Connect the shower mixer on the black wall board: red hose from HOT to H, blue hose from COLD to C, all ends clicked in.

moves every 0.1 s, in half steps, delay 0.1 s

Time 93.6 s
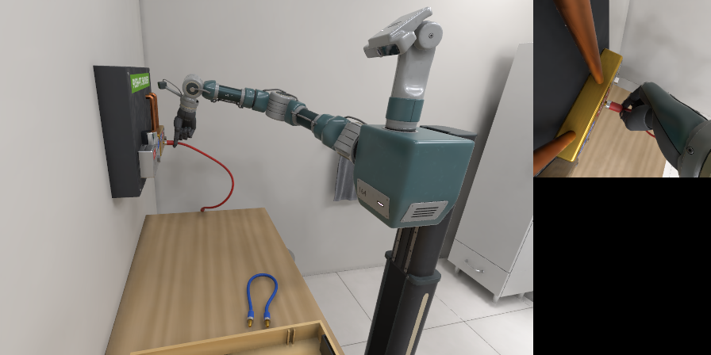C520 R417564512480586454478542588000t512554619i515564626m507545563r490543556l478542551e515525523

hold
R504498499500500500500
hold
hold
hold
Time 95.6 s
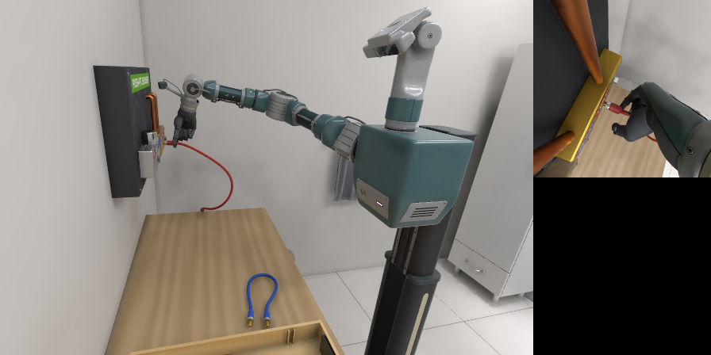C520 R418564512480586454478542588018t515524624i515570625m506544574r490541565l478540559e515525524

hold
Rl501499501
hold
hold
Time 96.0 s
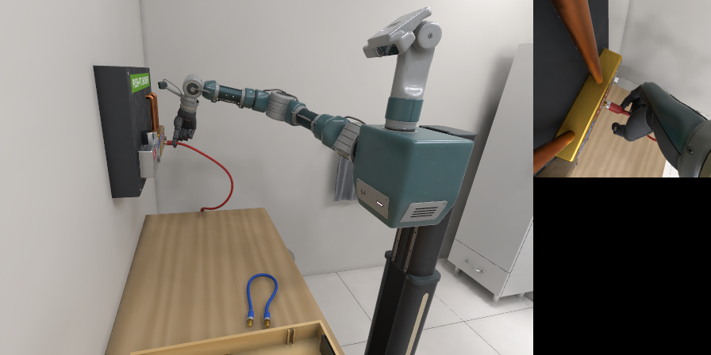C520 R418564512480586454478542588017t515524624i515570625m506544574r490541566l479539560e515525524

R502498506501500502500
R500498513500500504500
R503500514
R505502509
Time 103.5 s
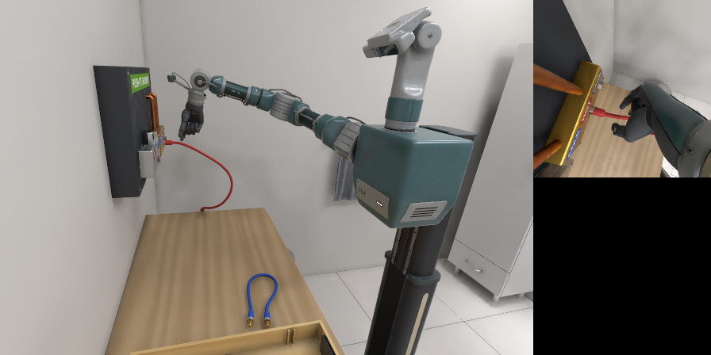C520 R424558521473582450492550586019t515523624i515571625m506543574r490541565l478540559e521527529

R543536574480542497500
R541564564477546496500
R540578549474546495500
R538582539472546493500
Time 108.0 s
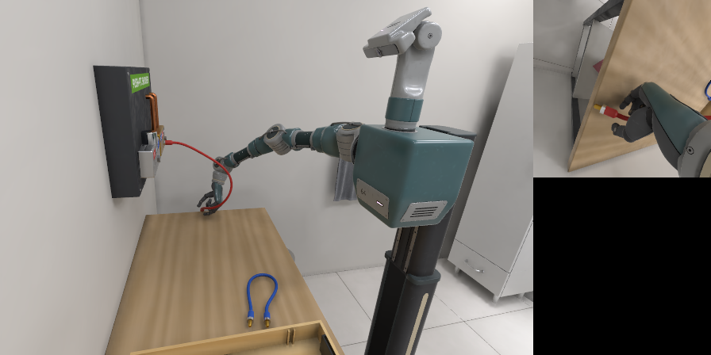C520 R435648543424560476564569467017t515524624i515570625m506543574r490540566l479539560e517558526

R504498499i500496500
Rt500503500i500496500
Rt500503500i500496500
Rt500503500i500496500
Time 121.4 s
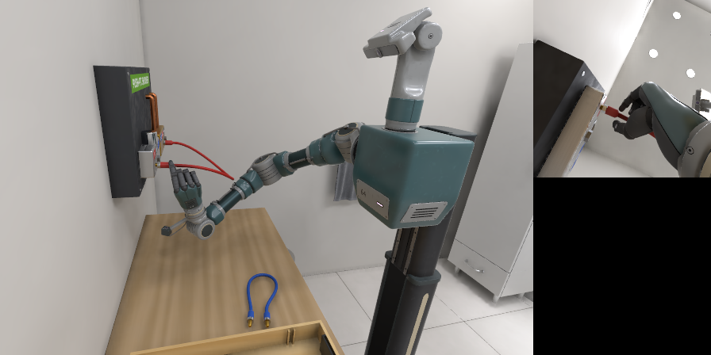C520 R435565449458418538521450416009t515530624i515565625m506544574r490540566l479539559e507581503

Rt500504500i500496500
Rt500504500i501496500
Rt500504500i501496500
Rt500504500i501496500
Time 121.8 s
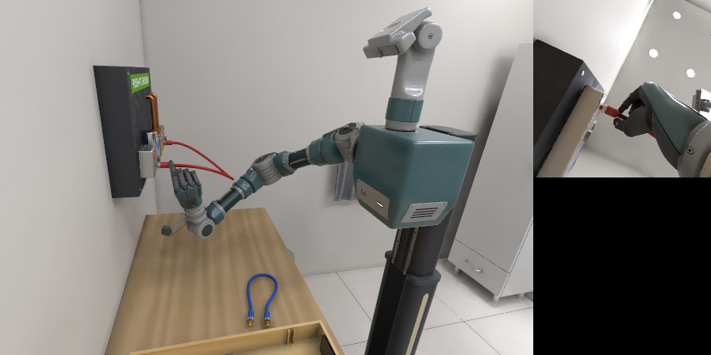C520 R435565449458418538521450416002t515535624i516560625m506544574r490540566l479539559e507581503

Rt500504500i500496500
Rt500505500i499500500
Rt500506500
Rt500508499
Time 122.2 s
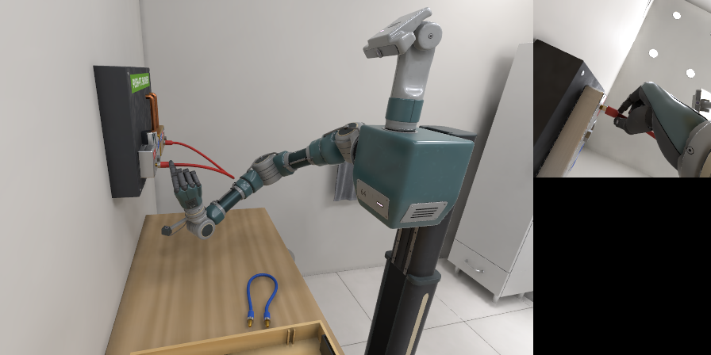C520 R435565449458418538521450416000t515537625i515560626m506544574r490540566l479539559e507581503

Rt500509499
Rt501513495i502487496m500500499r500500499
Rt503527487i505472488m500500497r500500497l500500498
Rt504531484i506468485l501500497
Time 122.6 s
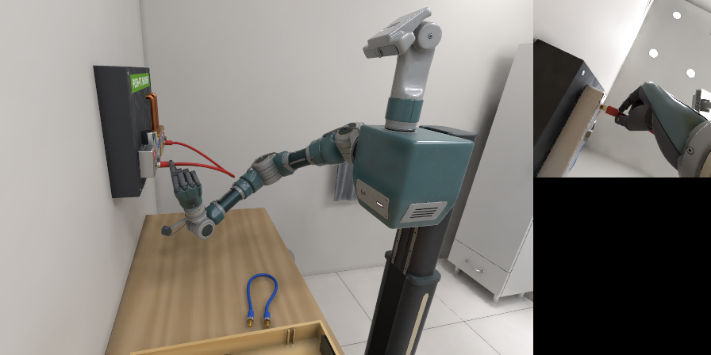C520 R435565449458418538521450416000t514540625i515560626m506544574r490540566l479539559e507581503

Rt504531485m500500497r500500497
Rt505536481i507465481m500500497r500500497l501501497
Rt507543474i509459474m500500497r500500497
Rt508547469i511455469m500500497r500500497l500500498
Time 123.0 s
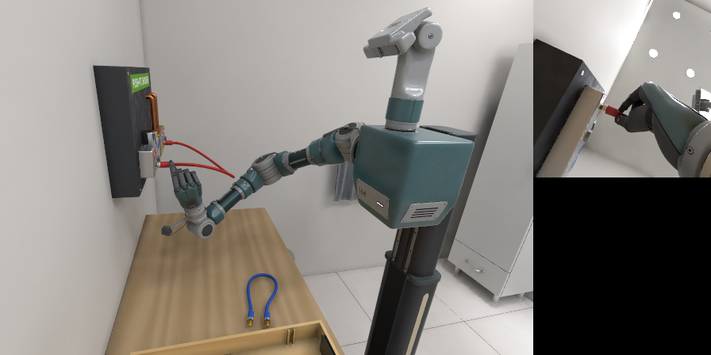C520 R435565449458417538521450416000t515540625i516559626m507544570r490540562l479540555e507581503

Rt509551463i512452463m500500497r500501497l500500498
Rt510554457i513449457m500500497l500500498
Rm500500497r500501497l500501498
Rt511550459i514446459m500500497
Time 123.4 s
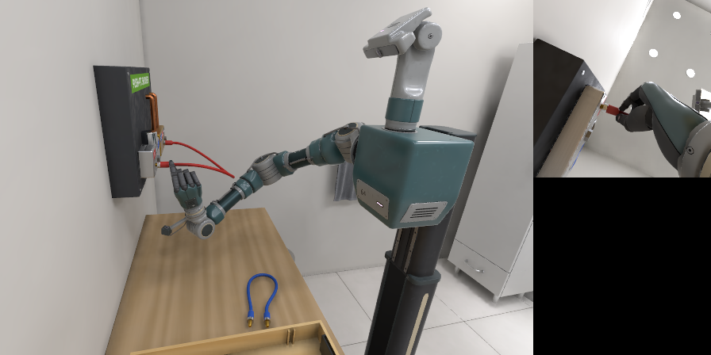C520 R435565449458418538521450416000t514545623i515563625m507544566r490541558l479540553e507581503

Rm500500497r500501498l500501499
R506498493m500501498l500501499
Rr500501499
Rr500501499
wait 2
R505500496500498500500
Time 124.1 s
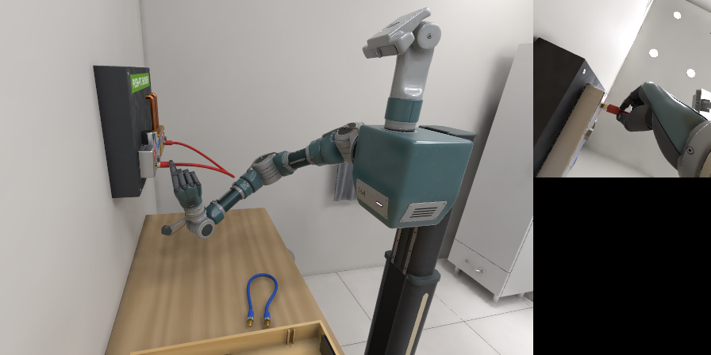C520 R435565450458418538521450416000t514546623i515564624m507545563r490543556l478542551e507581503

R504500499500496500500
R504502500501496502500
R503502501
R496504500
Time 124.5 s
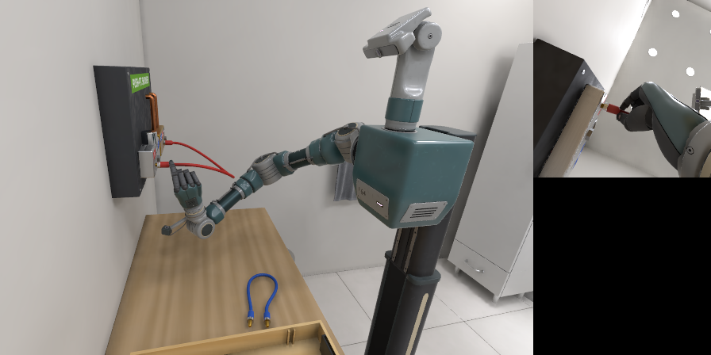C520 R435565450458417537522450416000t514546623i515564624m507545563r490543556l478542551e507581503

R489506500499502498500
R482506498t511547461
R476508498
R472508500
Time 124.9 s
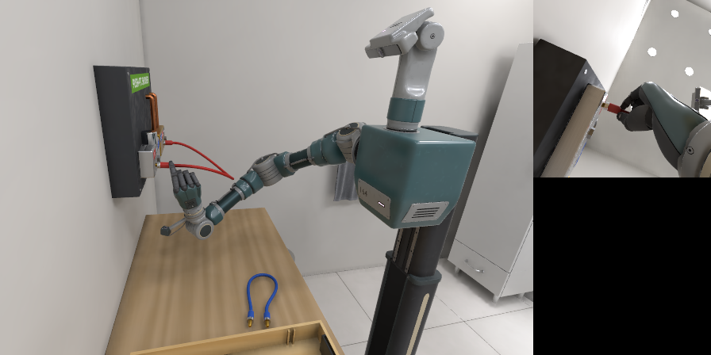C520 R434566451459417538523450416000t514550621i515566625m507545563r490543556l478542551e506582500

R471510496t511542464
R468512495t511540465
R467512493t511538467
R469512490i515437458
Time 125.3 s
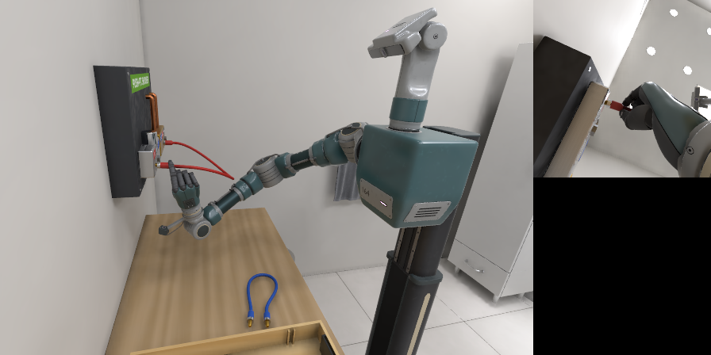C520 R433566452459417538524450417000t513556619i514570625m507546562r490543556l478542551e505583499

hold
Rt512535469
hold
hold
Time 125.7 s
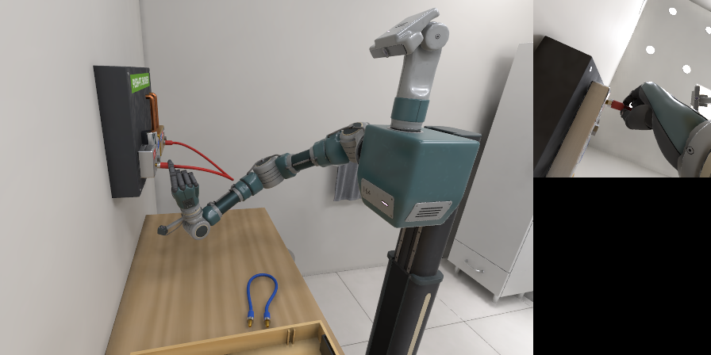C520 R433567452459417538525450417000t512557618i514571625m507546562r490543556l478542551e505583498

R470508494
R468506499
R466506500
R466504500
Rt513533471i516435458
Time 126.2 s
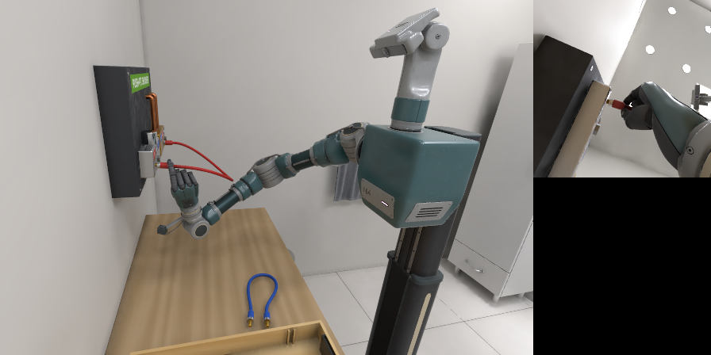C520 R432566453459417538526450418000t511559617i514573625m506547562r490543556l478542551e505583498

R469506497
hold
R474510495
hold
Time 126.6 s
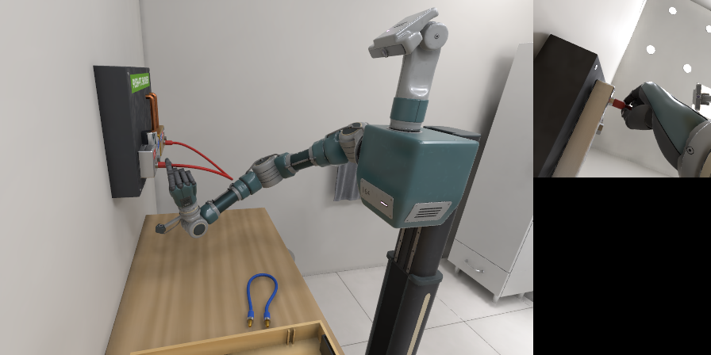C520 R431566453459417538526450417000t511559617i514573625m506547562r490543556l478542551e504583498

hold
hold
hold
R478506493
R483502496
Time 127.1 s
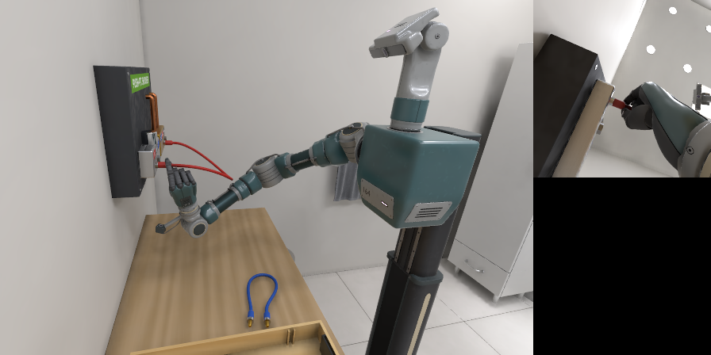C520 R431566453458417538526450417000t511559616i514573625m506547562r490543556l478542551e505583498

R490498495
R494494496
R499494498
R504494499
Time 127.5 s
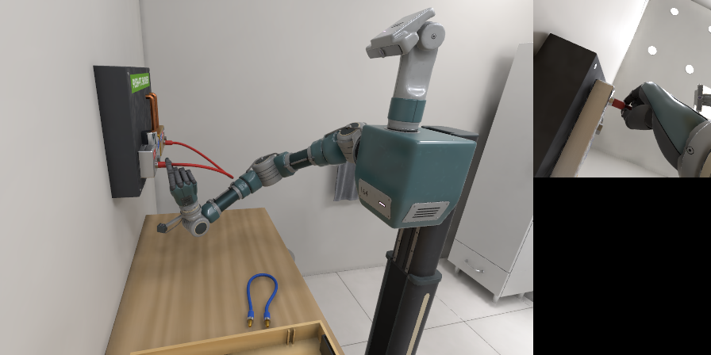C520 R431565453457418537524450417000t511559616i514571624m506547562r490543556l478542551e506582500

R507494497t512532472i515437459
R509494496
R510496498
R512496498
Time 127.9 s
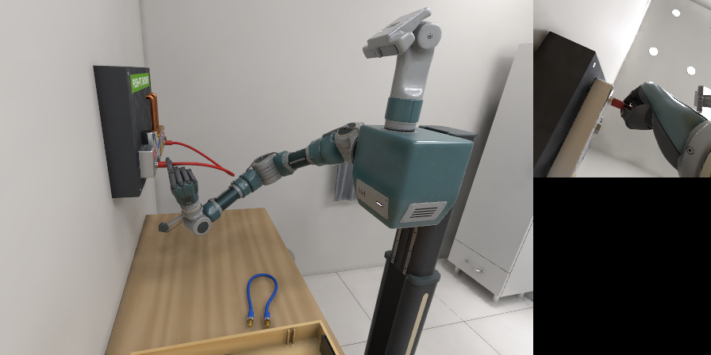C520 R432565453457418538522450416000t513559617i515569624m507547562r490543556l478542551e507581503

hold
Ri514440460
hold
hold
Rt509528477i512445467m500499501r499500501
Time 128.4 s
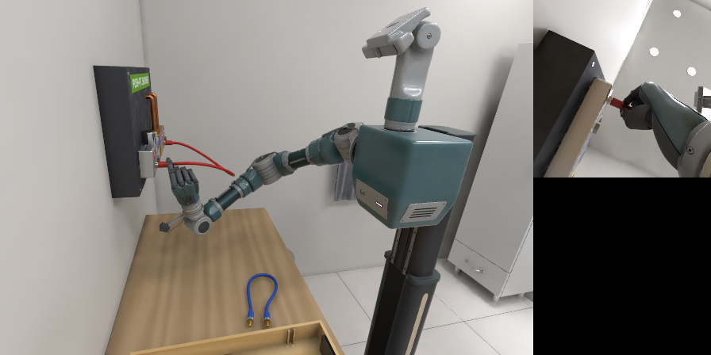C520 R432565453457418538521450416000t514559617i515568624m507546562r490543556l478542551e507581504

R511496500t504506495i506462486m500498504r499500503l501498502
Rt502476506i501491499m500497509r500498508l500499504
R511498500t501467507i499504501m500498510r500499506l500498505
Rt500468505i499510501
R508504504t499482502i498511501m500500503r500500502l500500502
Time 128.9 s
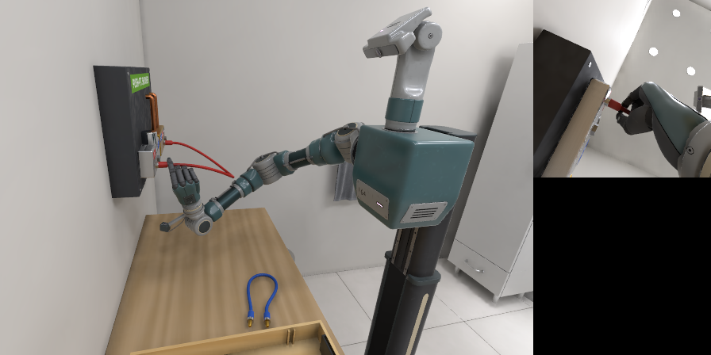C520 R433564453458418538522450416000t516539622i516562624m507543570r490541562l478540555e508581504

R513512495t499495500i499503500m500500502r500500502l501500502
R522522483
R530532472502500499500t500502500i500498500r500500501l501500502
R536538461r500499501
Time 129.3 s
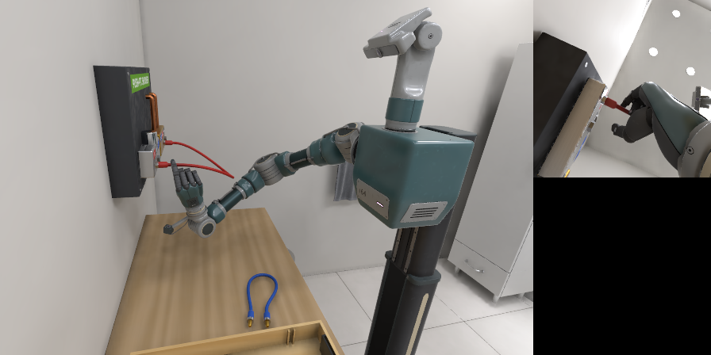C520 R436568452457418538521450416020t515523624i515571625m507543574r490541565l479539558e509583504

R541534444502500499500
R545524427r500499501l500500501e496522472
R554498422e494512479
R562472427e499504492
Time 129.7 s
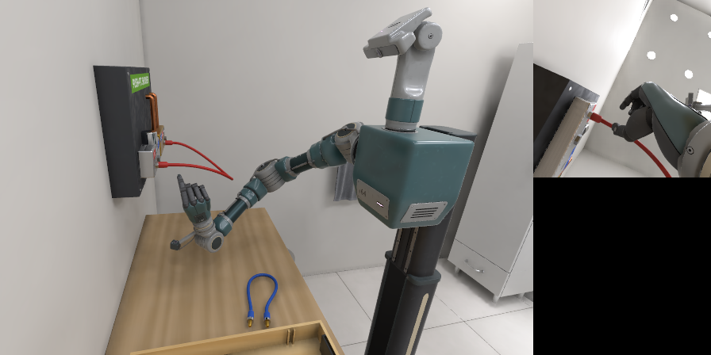C520 R444574441457418537521451415018t515524624i515570625m507543574r490540566l479539559e509588500

R568456453e504496509
R569454478499500503500e508490522
R562466494e510492526
R553480499e510494522
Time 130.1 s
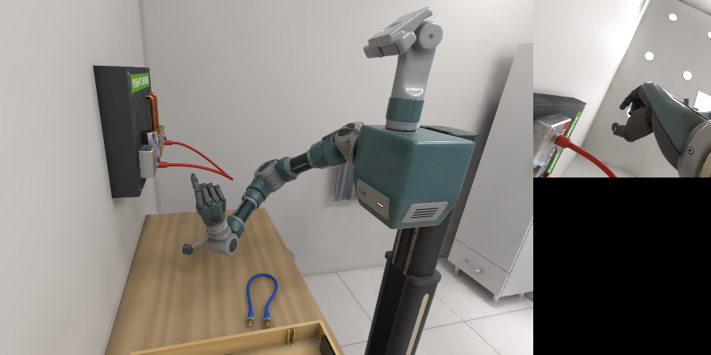C520 R459566430457418538521450416018t515524624i515570625m507543574r490540566l479539560e510587503

R532492499
hold
hold
hold
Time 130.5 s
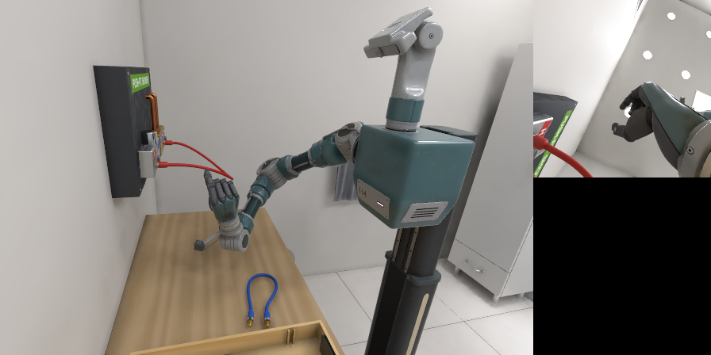C520 R464564430457418538521450416018t515524624i515570625m507543574r490540566l479539560e511586504

R504498499 B500500499
B497504490
B492510473
B487518455
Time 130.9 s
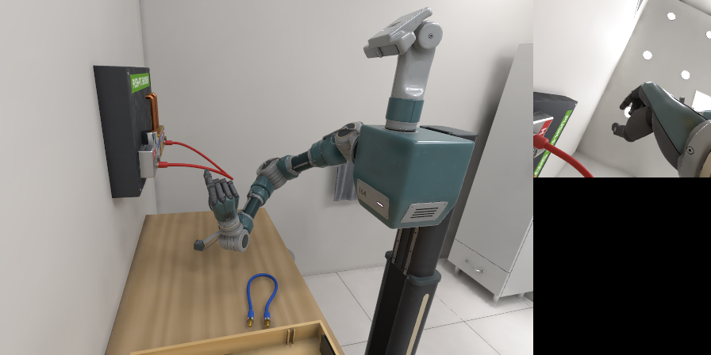C520 R465564432458418539520450416018t515524624i515570625m507543574r490540566l479539560e516586506

B483523443
B481525439
B482523442
B486519451
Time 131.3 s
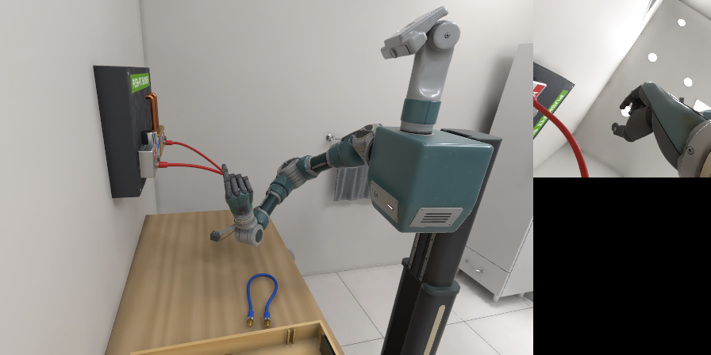C520 R477564444465418544507450413018t515524624i515570625m507543574r490540566l479539560e535586509

B491513465
B496506484
hold
hold
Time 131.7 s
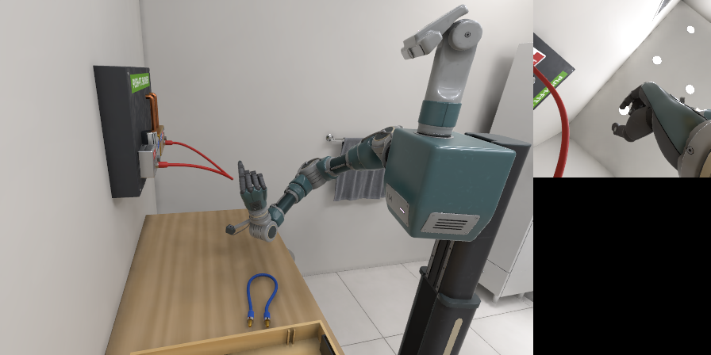C520 R485564452470418548497450413018t515524624i515570625m507543574r490540566l479539560e551586511

hold
hold
hold
hold
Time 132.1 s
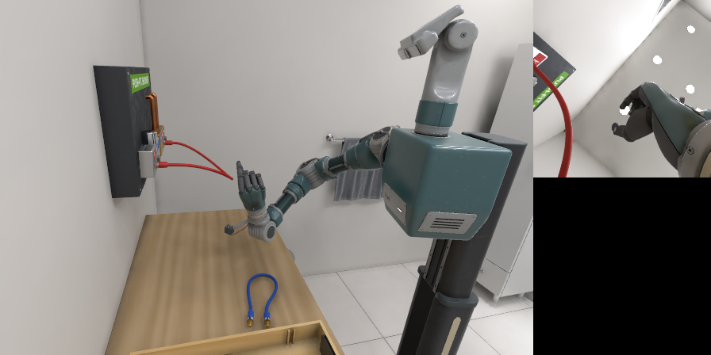C520 R484564452469418548498450413018t515524624i515570625m507543574r490540566l479539560e550586511

hold
R507508485493500492500
R510516470485502482500
R514524458479502474500
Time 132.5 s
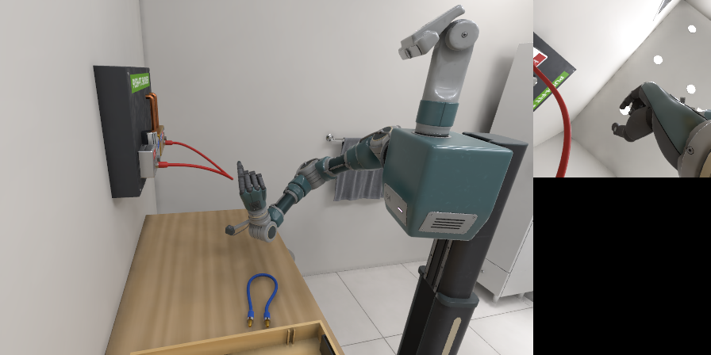C520 R485565451466421551495447415018t515524624i515570625m507543574r490540566l479539560e550589509

R515530456474502469500
R515536456468504465500
R515538456464504462500e504548449
R516538458463504463500e504548443
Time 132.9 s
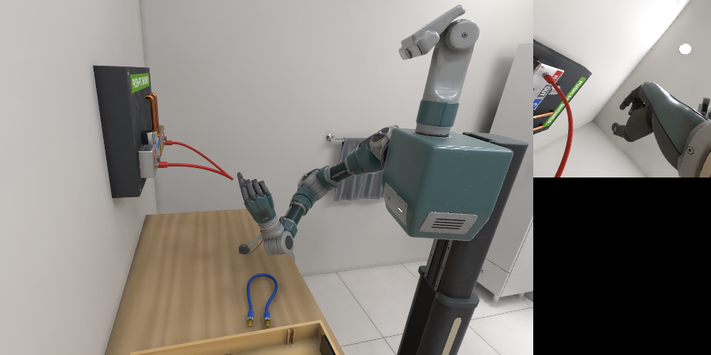C520 R487572443453440565481435426018t515524624i515570625m507543574r490540566l479539560e551597502

R515536460461506464500e506548438
R514534463461508464500e516554430
R512532463459508466500e531560422
R513532465458508467500e539558415
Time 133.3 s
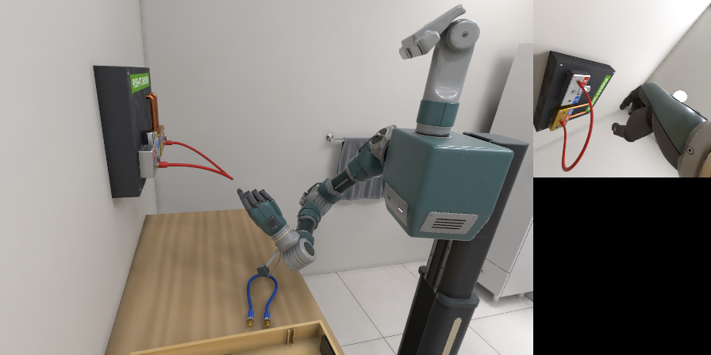C520 R489583435444482581456424452018t515524624i515570625m507543574r490540566l479539560e555612483

R511534466456508469500e543552411
R510534469455508472500e538542413
R510534470455508472500e525528420
R509534473453508473500e517518427
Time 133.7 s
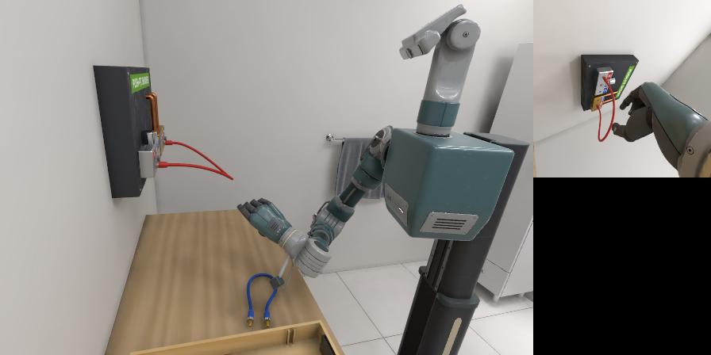C520 R492592428450522583436425481018t515524624i515570625m507543574r490540566l479539560e563621464

R509536473454508475500e517512432
R510538475453508477500e519510437
R511538477451508478500e521508443
R511540477449506479500e517506455
